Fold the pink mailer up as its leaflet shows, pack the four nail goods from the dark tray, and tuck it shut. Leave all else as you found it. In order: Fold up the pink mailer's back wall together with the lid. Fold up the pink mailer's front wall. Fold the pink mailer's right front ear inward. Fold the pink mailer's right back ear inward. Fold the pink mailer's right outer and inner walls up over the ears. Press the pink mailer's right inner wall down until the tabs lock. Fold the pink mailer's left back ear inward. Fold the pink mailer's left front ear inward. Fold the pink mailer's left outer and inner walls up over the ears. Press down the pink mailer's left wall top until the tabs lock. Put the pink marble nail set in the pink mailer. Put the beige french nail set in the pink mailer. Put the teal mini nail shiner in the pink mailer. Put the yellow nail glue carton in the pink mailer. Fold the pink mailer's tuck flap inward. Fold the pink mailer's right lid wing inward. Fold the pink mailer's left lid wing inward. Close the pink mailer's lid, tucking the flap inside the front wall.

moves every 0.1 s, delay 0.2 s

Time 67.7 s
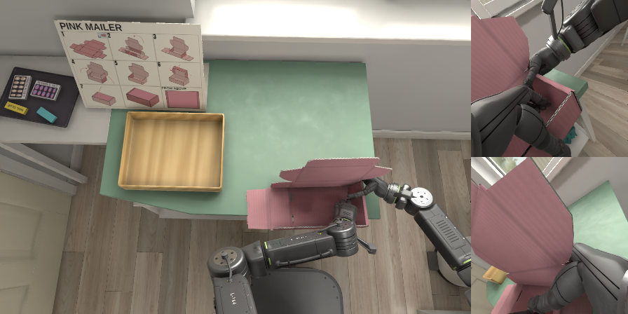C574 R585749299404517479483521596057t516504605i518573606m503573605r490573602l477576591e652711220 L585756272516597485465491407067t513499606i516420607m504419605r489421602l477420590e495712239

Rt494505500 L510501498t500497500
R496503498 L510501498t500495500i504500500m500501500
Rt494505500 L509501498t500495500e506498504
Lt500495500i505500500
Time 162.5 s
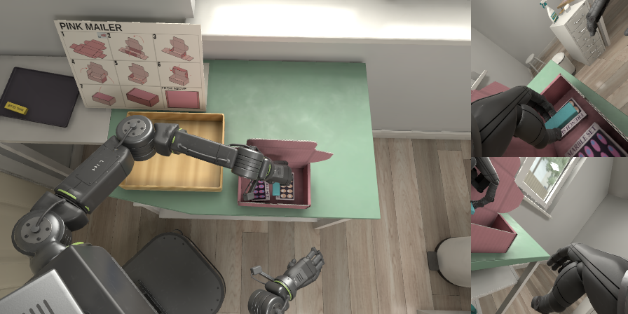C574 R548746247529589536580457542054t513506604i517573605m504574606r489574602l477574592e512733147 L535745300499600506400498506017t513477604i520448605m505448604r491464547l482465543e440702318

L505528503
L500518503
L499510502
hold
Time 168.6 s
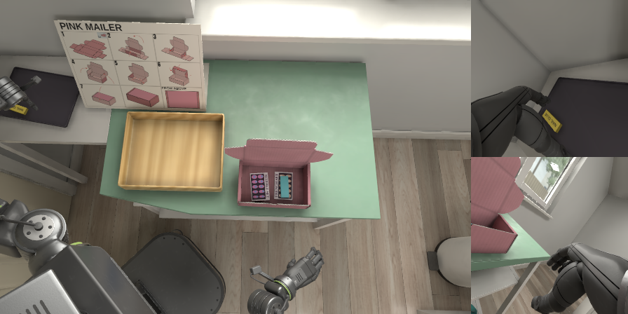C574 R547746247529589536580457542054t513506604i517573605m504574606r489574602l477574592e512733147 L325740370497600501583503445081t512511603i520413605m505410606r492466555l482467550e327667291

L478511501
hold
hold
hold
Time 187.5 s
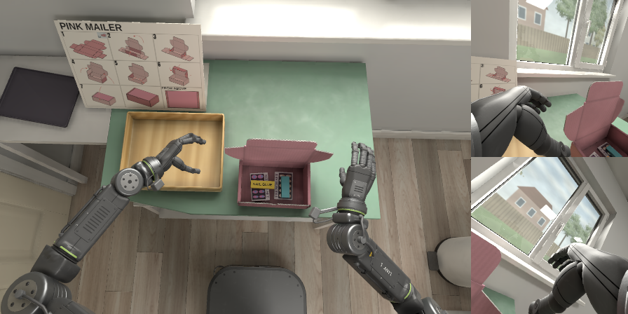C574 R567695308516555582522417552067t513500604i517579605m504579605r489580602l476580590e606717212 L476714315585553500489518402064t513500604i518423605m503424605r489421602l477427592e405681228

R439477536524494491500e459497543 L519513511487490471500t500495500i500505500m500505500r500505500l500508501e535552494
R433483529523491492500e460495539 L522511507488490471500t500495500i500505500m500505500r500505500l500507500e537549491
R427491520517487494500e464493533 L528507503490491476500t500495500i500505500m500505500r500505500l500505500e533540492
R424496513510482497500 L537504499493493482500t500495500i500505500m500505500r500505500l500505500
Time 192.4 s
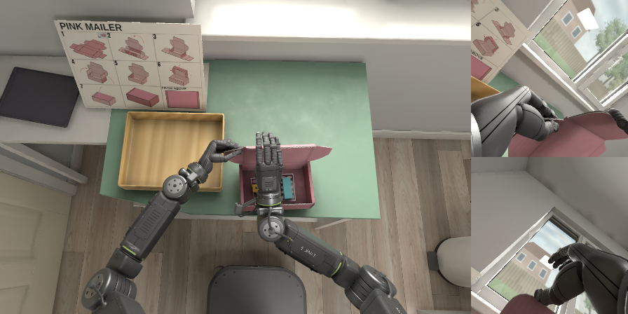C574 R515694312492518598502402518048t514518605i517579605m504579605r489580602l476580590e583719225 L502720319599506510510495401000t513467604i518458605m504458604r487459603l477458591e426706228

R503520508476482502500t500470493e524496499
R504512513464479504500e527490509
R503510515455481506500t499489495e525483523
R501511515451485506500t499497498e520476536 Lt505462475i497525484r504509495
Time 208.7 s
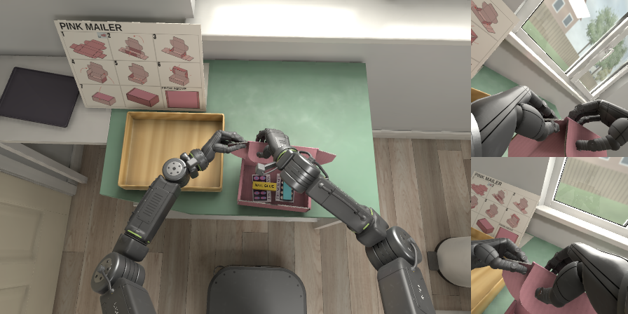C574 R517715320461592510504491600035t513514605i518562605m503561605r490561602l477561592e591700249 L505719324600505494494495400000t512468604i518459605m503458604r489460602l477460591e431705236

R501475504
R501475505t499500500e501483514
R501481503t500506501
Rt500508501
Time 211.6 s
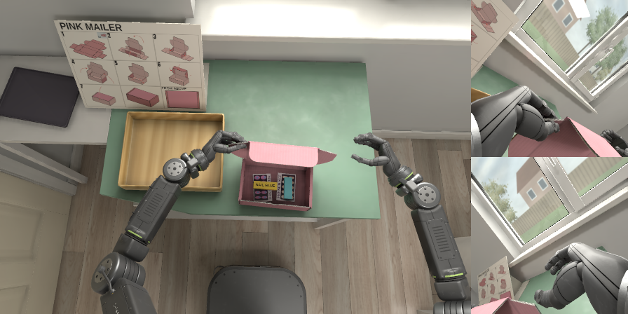C574 R584715318408516535535493593036t513515604i518563605m503564605r489564602l477566592e626705205 L505719324600506494494495400000t513468604i518459605m504458604r490459603l477460591e431705236

R500516493490544507500e510487510
R496517493488544504500e490507513
R490516493486544503500e469527515
R483514496486540503500
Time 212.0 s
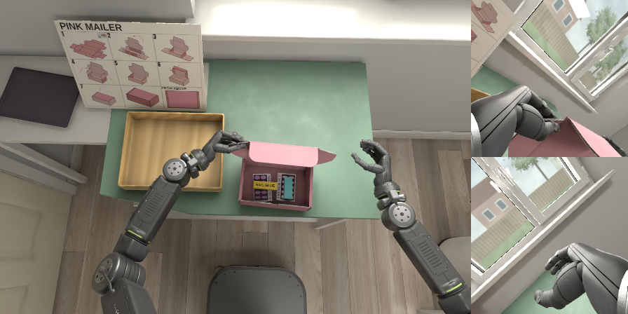C574 R587720318432513572573505568036t513515604i518563605m503564605r489564602l477566592e630700205 L505719324600506494494495400000t513468604i518459605m504458604r490459603l477460591e431705236

R474509501490528502500
R469504505494516501500
R473499502498508501500
R481498494500505500500
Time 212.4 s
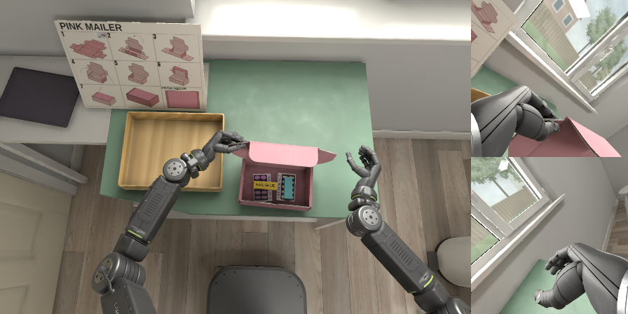C574 R584725318464523591593514533036t513515604i518563605m503564605r489564602l477566592e618710211 L505719324600506494494495400000t513468604i518459605m504458604r490459603l477460591e431705236

R487497485500506500500
R490497479500507500500e483513488
R489496475500510499500e473518483 Lt505462477l500502499
R486496473501512499500t500496501e463522479
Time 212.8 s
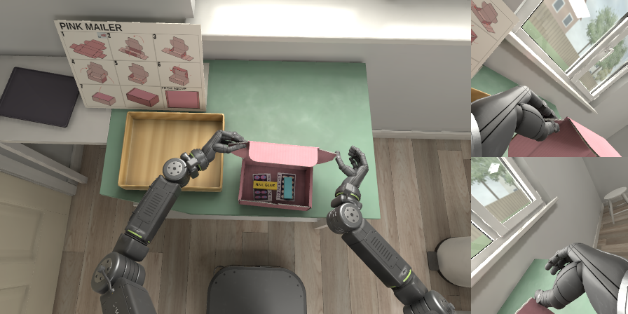C574 R578725317471524593595514526034t513517604i518563605m503564605r489564602l477566592e612714211 L505719324600506494494495400000t513468604i518459605m504458604r490459603l477460591e431705236

R481496473501513498500e454524479
R476496475501513499500t499492501e448523480
R472496479t499488501e448520483
R468496485t500484502e449516486
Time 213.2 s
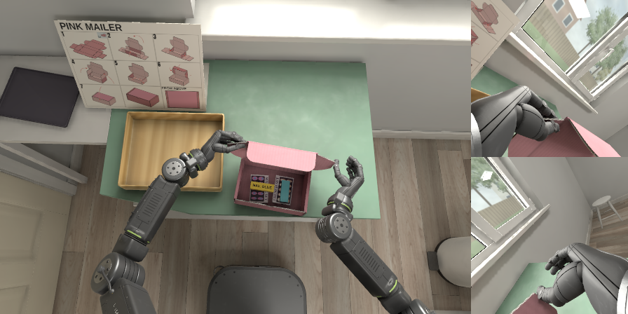C574 R574724309482525595598513515027t513524603i518563605m503564605r489564602l477566592e601720204 L504719324600506494494495400000t513468604i518459605m504458604r490459603l477460591e430704236

R466497493t500482502e452512491
R469498498t500486500
R478499500
hold
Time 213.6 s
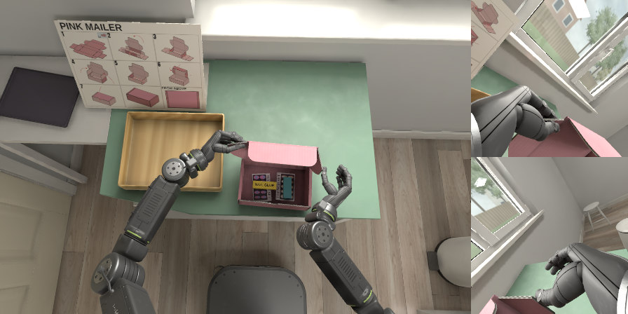C574 R565723305488525596599513509038t512513605i518563605m503564605r489564602l477566592e586725200 L505719324600505494494495400000t513468604i518459605m504458604r490459603l477460591e431705236

Rt501497500
Rt501498500
R500499499500500500500t501499500
Rt501500500
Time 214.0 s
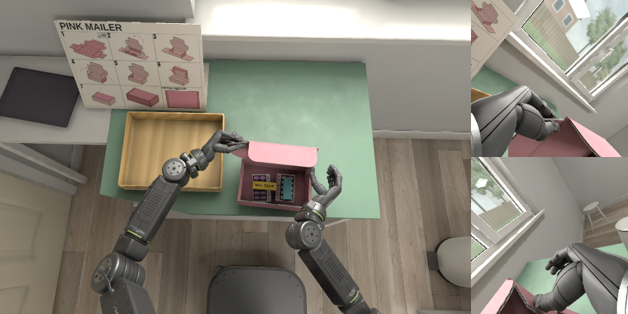C574 R561723305489524596599513509041t512510604i518563605m503564605r489564602l477566592e583725201 L505719324600505494494495400000t513468604i518459605m504458604r490459603l477460591e431705236

Rt501501501
Rt501501501
Rt501501501
Rt501501500
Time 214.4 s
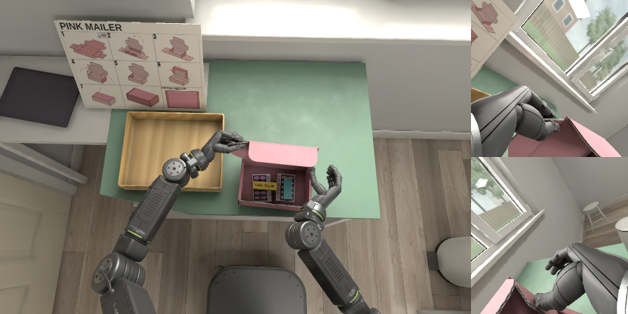C574 R561723305489524596599513509039t512512605i518563605m503564605r489564602l477566592e583725201 L505719324600505494494495400000t513468604i518459605m504458604r490459603l477460591e431705236

hold
L501499499
hold
Ll501502500
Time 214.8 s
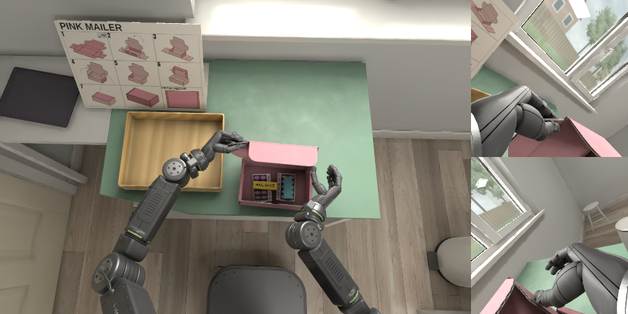C574 R561723305489524596599513509035t513515605i518563605m503564605r489564602l477566592e583725201 L505719324600505494494495400000t513468604i518459605m504458604r490459603l477460591e431705236

R503501502500492501500t501493500i500505500m500505500r500504500l500505500
R506503508501473503500t500489499i500508500m500507500r500507500l500507500
R507504515502455504500t500488499
R505503518502442506500t499490499
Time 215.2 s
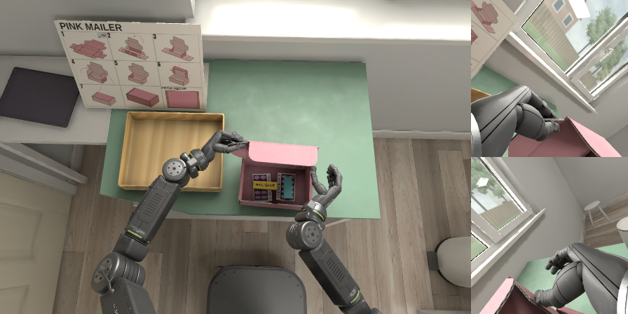C574 R561724306481524595598513516043t514512605i518567605m503568605r489568602l477570592e587724200 L505719324600505494494495400000t513468604i518459605m504458604r490459603l477460591e431705236

R499501518502437507500t499492500i500501500e608442529
R495499517501435507500e600426549
R493499516500436507500e579420562
R495499514500438506500t500499500e549430564
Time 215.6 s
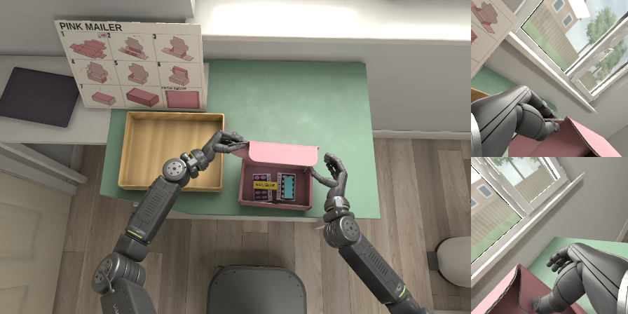C574 R558724312427519566568517571055t513503604i518571605m503571605r489571602l477573592e618711206 L505719324600506494494495400000t513468604i518459605m504458604r490459603l477460591e431705236

R499500510499448505500t500501500e522451554
R501500505498465502500t500503500e507471536
R502500501498481500500
Rt501504500
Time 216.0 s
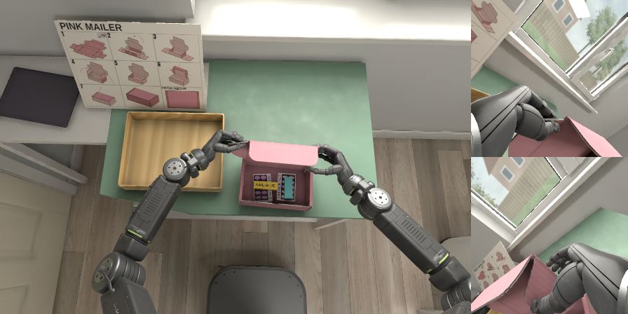C574 R555724314402513515517519597055t512503604i518571605m503571605r489571602l477573592e629694223 L505720324600506494494495400000t513468604i518459605m504458604r490459603l477460591e431705236

Rt501504500
Rt501504501
hold
R498499500500499500500t500506500i500495500m500495500r500495500l500496500
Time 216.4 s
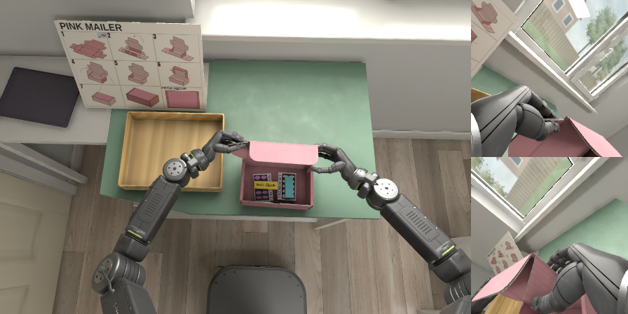C574 R555725314401513508511520597052t513507604i518571605m503571605r489571602l477573592e629693224 L505719324600506494494495400000t513468604i518459605m504458604r490459603l477461591e431704236

R496499501500498500500t500504500
R494499502t500504500i500495500m500495500r500495500l500496500
R494499503t500505500i500495500m501500500r500501500l500496500
R494499503500500500500t500505500i500495500m500501500l500496500e495504504
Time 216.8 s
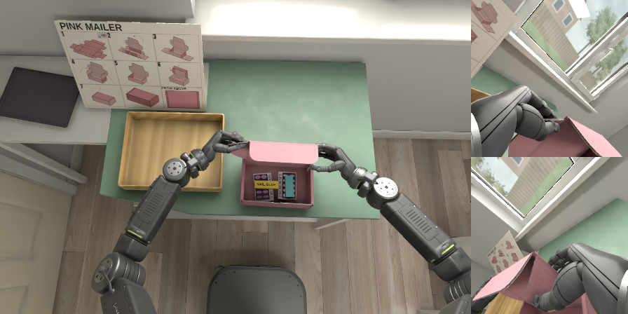C574 R555724314401513507509520598045t512509605i518566605m503567605r489568602l477569592e629693225 L505719324600506494494495400000t513468604i518459605m504458604r490459603l477461591e431704236

R494499503500502500500i500495500l500496500e495505503
R495499503t500505500i500497500m500498500r500499500l500501500e495505502
R495499503500503499500t501508499i500497499l500501500e495504502
R495499503t501509499i500497499m500496499
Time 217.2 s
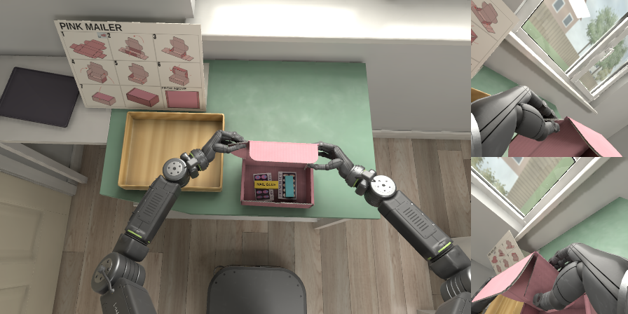C574 R553724316401514507510520597041t512511605i518562605m503567605r489569602l477566592e628694226 L505719324600506494494495400000t513468604i518459605m504458604r490460603l477461591e431705236

R496499504500502500500t501508499i500496499
R497499504i500496500m500497500r500499500
R499500504500501500500i500495499
Rt500506499i500495499m500498500
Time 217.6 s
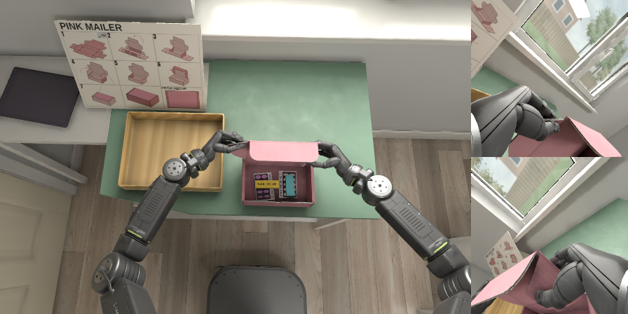C574 R552724317401514509512520597033t512516604i518560605m503563605r489568602l477567592e626695227 L505719324600506494494495400000t513468604i518459605m504458604r490460603l477461591e431704236

R499499501t500507499i500494499m500497500r500499500
Rt501508499
Rt501509499i500494500m500497500r500498500
R500499499t501510498i500493499m500497499
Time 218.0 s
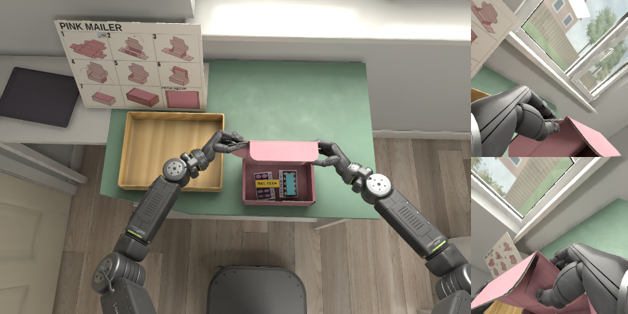C574 R552725318401514510513520597028t512519604i518557605m503560605r489567602l477567592e626695228 L505719324600506494494495400000t513468604i518459605m504458604r490460603l477461591e431705236

Rt501510498i499492498m500496499r500498500
Rt501510498i499491498m500496499r500498500
Rt501510498i499491498m500496500 Lt506463477i497527482l501502499
Rt501510498i500492498r500498500
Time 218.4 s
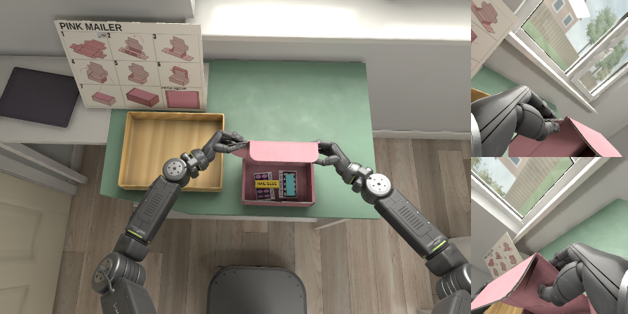C574 R552724318402514510513520597018t513524603i517553604m503557604r489565602l477567592e626695227 L505719324600506494494495400000t513468604i518459605m504458604r490460603l477461591e431705236

Rt501511497i500491498m500496500r500498500
Rt501512496i500491497m500496499r500497500
Rt501512496i500490497m500496499
Rt501512496i500490497m500496499r500497499
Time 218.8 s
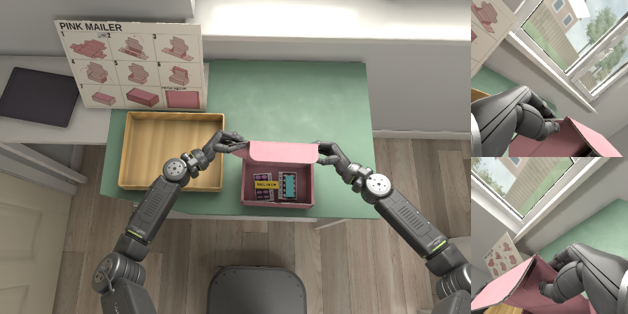C574 R552725318402514510513520597008t513530602i517549604m503552604r489562602l477567592e626695227 L505719324600505494494495400000t513468604i518459605m504458604r490460603l477461591e431705236

R499499499i500490496r500497499
Rt500512495i499489496m500496499
Rt501514495i499488496r500498500l500499500
Rt501515494m500496499
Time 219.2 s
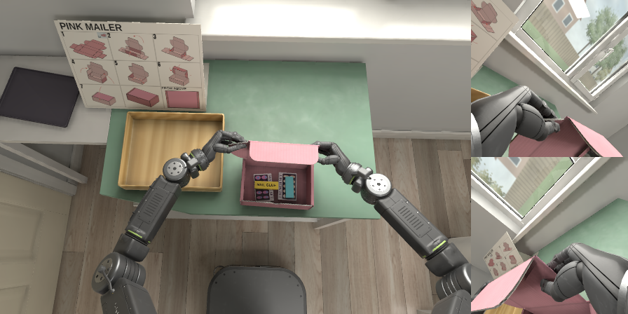C574 R552725318402514510513520597002t513533602i518546604m503549603r489559601l477567592e626695228 L505719324600505494494495400000t513468604i518459605m504458604r490460603l477461591e431705236

Rt502517493i500487495m500495499r500498500
Rt502519492i499485494m501494498l500499500
Rt502520491i499485493m501493497r500498500
Rt502522490i498484493m501493497r500498500 L500499499499499501500t503469483i498522486r500504498
Rt502523489i500483492m500492497r500498500l500499500 L500500497495494501500t501487496i499509496m500501500r500501499l500501500
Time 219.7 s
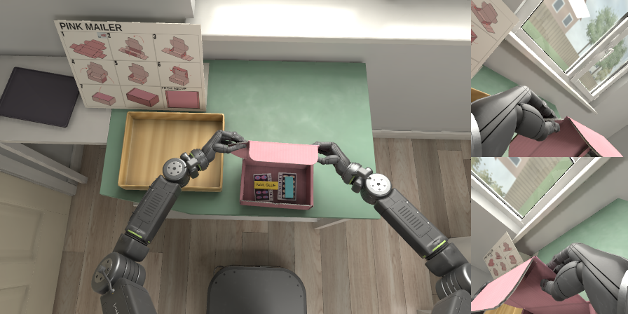C574 R552724318402514510513520597001t513533603i518545605m504548604r489557601l477565592e626695228 L505719324600505494494495400000t513468604i518459605m504458604r490460603l477461591e431705236

R499499499t504524488i502482491r500498500 L499500494491487502500t500501500i500499500m500499500r500499500l500499500
Rt504525487i501480490m500491496r500497500l500499500 L501500492490480502500t500501500i500499500r500499500l499498500
Rt504526486l500499500 L504501492493476503500t500501499i500498500m500498500r500498500l500499500
Rt504527485m500490495r500497500l500498500 L508501493495471504500t500500499i500497500m500497500r500498500l500499500e480474511
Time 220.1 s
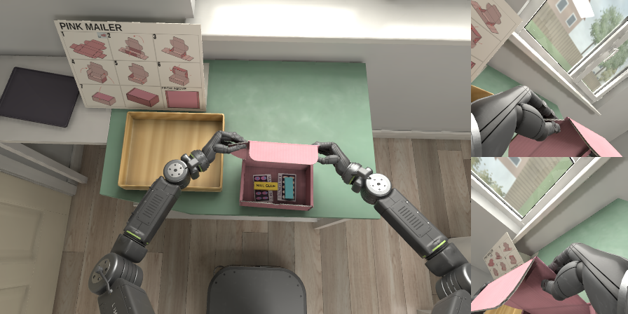C574 R552725318402514510513520597001t512533603i517545605m504547604r489554601l477564592e626695228 L505720324600507501502490401000t513471605i517458605m504458604r489459603l477460592e426702234

Rt504529484r501497499 L510502494496467505500t500502499i500493500m500494500r501494500l500495500
Ri498480489r501497499 L510504494496463506500t500507499i500487500m500488500r500488500l500482500
Rt505530483i498479489r500497499l500498500 L509506493496460506500t501513499i500483500m500484501r500485500l501477499
Rt505531482i498478488m502489494 L507507492496458506500t500515499i500485500m500485501r500484500l502479498
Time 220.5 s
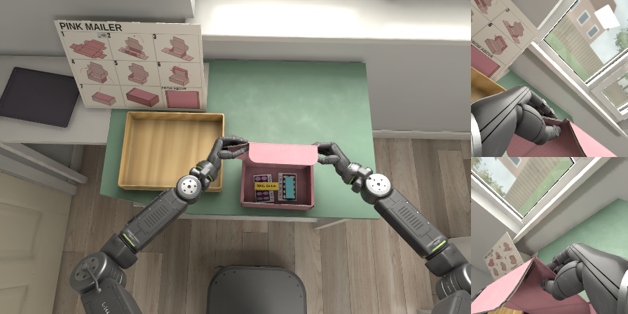C574 R552724318402514510513520597000t512533603i518545605m502547604r490551601l477563592e626695228 L507720323595511530532485406009t512475604i517454605m504453604r490454603l477455592e422695238

Rt506532481l500498500 L507506491497458505500t500512500l503486497
Rt506533480i498478487m501488493l500498500 L504506491497460504500r500494499l503490497
L501505492497463503500t500503500l503494498e551537495
Rt507533479i498477487m501487493r501496499l500498500 L493505493496471502500t500498500r500501500l500501501e539532487
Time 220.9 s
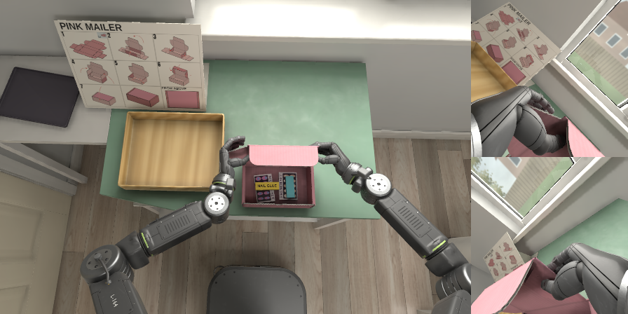C574 R552724318402514510513520597000t511533603i517544605m504547604r489551601l477561592e626695228 L508722322572519567569486429041t513491604i517437605m504437605r490437603l479429590e431702240

Ri498478487l500497500 L483504494496480501500t500488500i500503500m499502500r500506500l498507503e523525481
L468503492t500486500l497507503e501517472
L456502489500494500500r499498500e484511464
Rt505533479l500497500 L446501488501498500500t500491499i500502500e471504460
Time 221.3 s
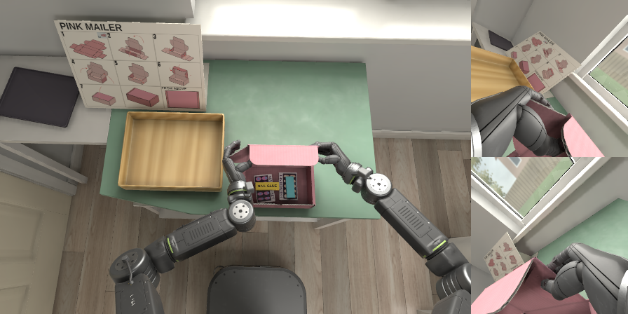C574 R552724318401514510513520597000t512533603i518545605m506547604r490550601l477558592e626695228 L505724321550523583587486452039t513489604i517438605m503437605r490439602l478429591e439710235

L444500490501500500500t500494499e464495466
L452501505501499500500t499505501i500497501m500498500l500502500
Rm498487492l501497499 L464501521501497500500
L479501525
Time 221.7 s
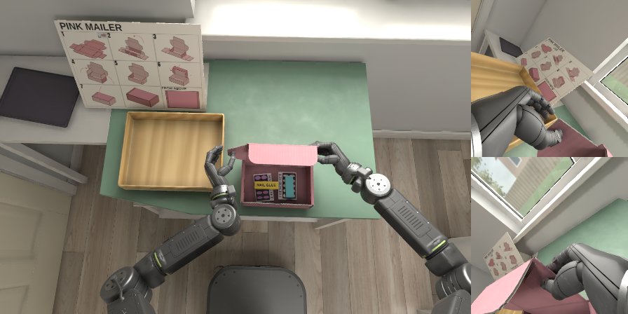C574 R552724318401514510513520597000t512533603i518544605m507547604r490550601l477555592e626695228 L489724318548523585588486454026t513478603i517440605m503438605r489436602l477433592e430710224

L489500518t500503500
Rt507533479m504488493r500497499l500499500 Li500499500
hold
hold
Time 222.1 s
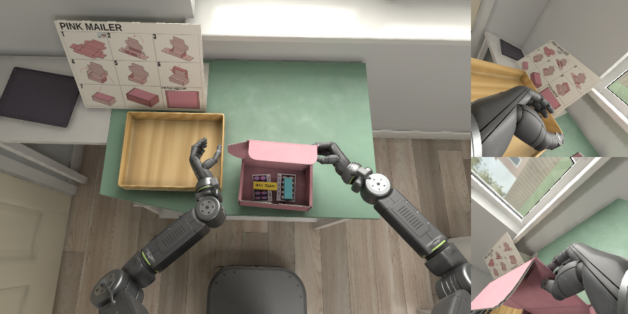C574 R552724318402514510513520597000t511533603i517544605m501546604r490549601l477552591e626695228 L482725325546523586589486456036t512485605i517437606m503436605r489436602l477434592e429709226

Rm499487492
hold
hold
hold
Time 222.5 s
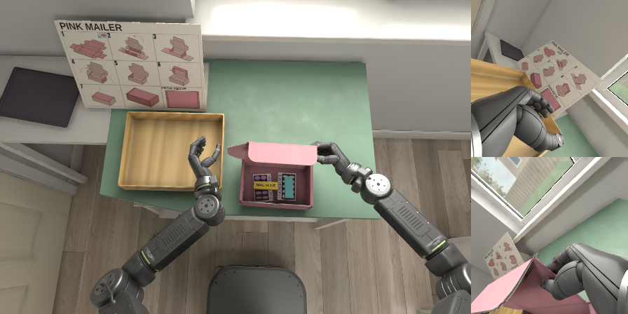C574 R552724318402514510513520597000t512533603i518544605m505546604r490549601l477552591e626695228 L482724325546523586589486457037t512485604i517436606m503436605r489436602l477434592e429709226

hold
L499500499
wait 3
L510500506500502500500
L520500512500504500500
Rt506533480m500487491r500496499l500499500 L522500508500503500500
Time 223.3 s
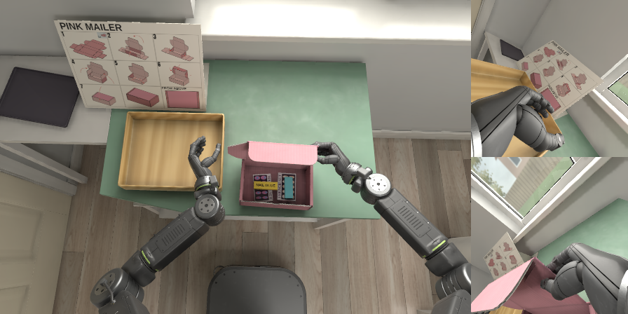C574 R552724318402514510513520597000t512533603i518544605m504546604r490549601l477552591e626695228 L482725325546523586589486457037t512485604i517436606m503436605r489436602l477434592e430709226

L516499499500500500500
L509498488500497500500
L506497481500494501500
L506497476500491501500e514512488
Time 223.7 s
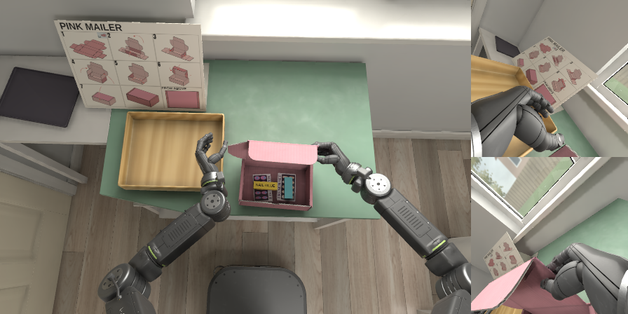C574 R552725318402514510513520597000t512533603i518544605m503546603r490548601l477551591e626695228 L487725328547523585588486455036t512484604i517436606m503436605r489436602l477434592e434711228

L509498473500489501500e523518483
Rm501487492r501496498l500499500 L513497472501488501500t500505500e532523479
L518497472501488501500t500507501e539524477
L523498475t500509501e542523478
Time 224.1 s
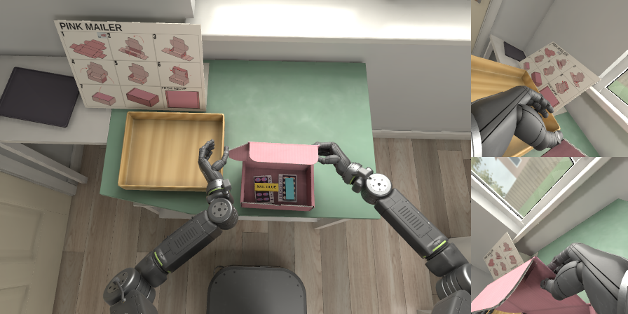C574 R552724318402514510513520597000t512533603i517544605m503546603r490548601l477551591e626695227 L489724321539524589592487463031t513480604i517436606m503436605r489436602l477434592e438715224

L526498480500494500500t500510501e542519480
L528499487500497500500e542516483
Rt505532480m498486491r500497499l500499500 L528500492t499507500e541512486
L522500496e531508491
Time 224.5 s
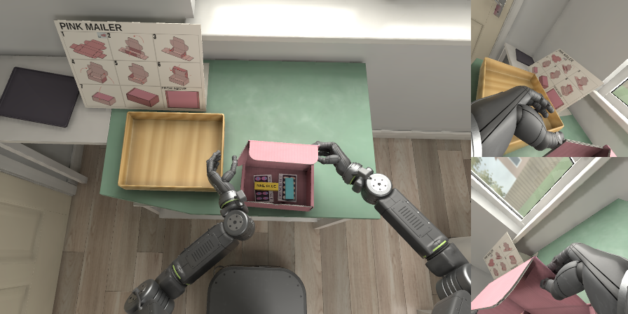C574 R552724318401514510513520597000t513533603i518544605m506546603r490548601l477550591e626695228 L495724314532523592595488471036t513485605i517436606m503436605r489436602l477434592e450722217

hold
Lt499503500
Lt499502500
hold
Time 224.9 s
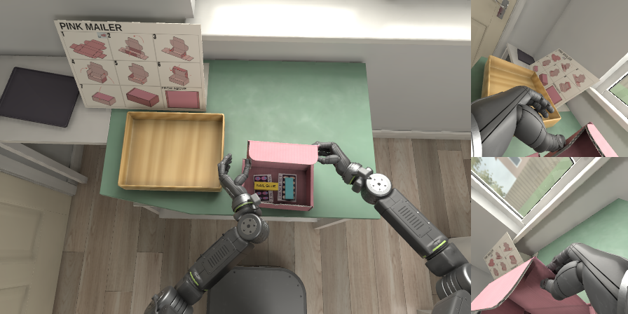C574 R552724318401514510513520597000t512532603i518544605m505546603r490548601l477550591e626695228 L502724312531524592595488472039t513488605i517436606m503436605r489436602l477434592e458724214

Lt499501500
L499500500500503500500t499504500i500497500m500497500r500497500l500496500
L497502506499519498500t499507500i500494500m500494500r500495500l500494500e471495498
L496503513497539496500t499508500
L499503518497554494500t499508500
